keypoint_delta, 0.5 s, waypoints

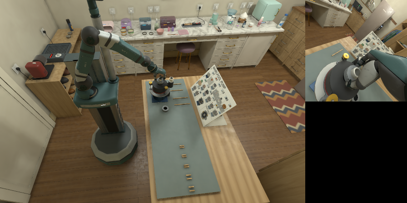R 56 825 884, 0 100 0, 97 0 23, 32, tips 16 14 125, 15 77 126, 6 45 69. Base. Camera 1921, 0 78 63, 100 0 0

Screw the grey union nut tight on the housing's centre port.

R501500500494500498503501501t486498500i514502500m500500500 B500500500
